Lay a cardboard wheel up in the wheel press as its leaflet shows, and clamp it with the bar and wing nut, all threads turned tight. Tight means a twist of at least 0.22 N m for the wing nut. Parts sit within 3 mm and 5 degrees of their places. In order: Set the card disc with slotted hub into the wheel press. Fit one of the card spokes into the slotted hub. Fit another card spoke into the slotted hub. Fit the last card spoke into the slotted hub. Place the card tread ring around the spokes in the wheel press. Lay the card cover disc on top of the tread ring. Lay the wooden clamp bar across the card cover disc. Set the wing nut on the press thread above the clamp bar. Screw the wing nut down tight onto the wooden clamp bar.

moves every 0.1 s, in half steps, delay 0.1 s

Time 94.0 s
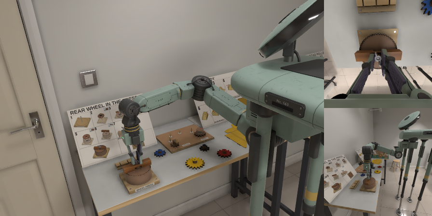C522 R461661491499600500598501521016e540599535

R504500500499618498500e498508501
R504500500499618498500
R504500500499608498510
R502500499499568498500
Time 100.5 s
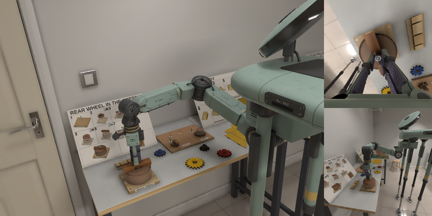C522 R461661491500600499493501600017e540599536

hold
R504500500502504499525
hold
R503500501
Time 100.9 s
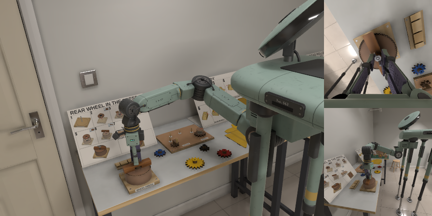C522 R461661491500600499496501600020e541599536

hold
hold
hold
R500498500
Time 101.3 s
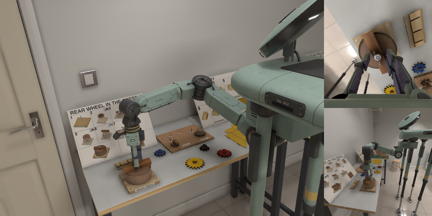C522 R462661491500600500497500600042e541599535

R500492500
R502482499501500502528
R508462497503502508500e517492508
R517444496503508519500e534500524
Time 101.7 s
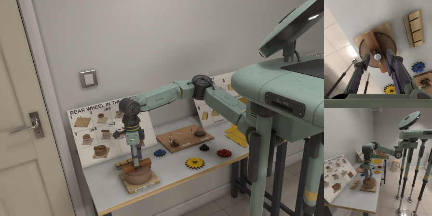C522 R462659491499600500497500600042e541598535

R528438496505514537500e563506543
R539440494504520552500e585506552
R545444493503522557500e597498548
R542450492501520554500e591490535
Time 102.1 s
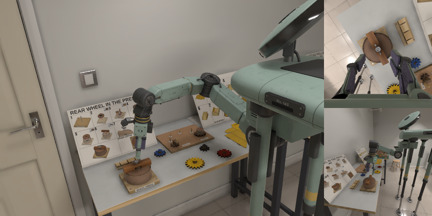C522 R468646490470595505509497600070e558598545

R529466493501514539500
R517480496501508523500
R506492498
hold
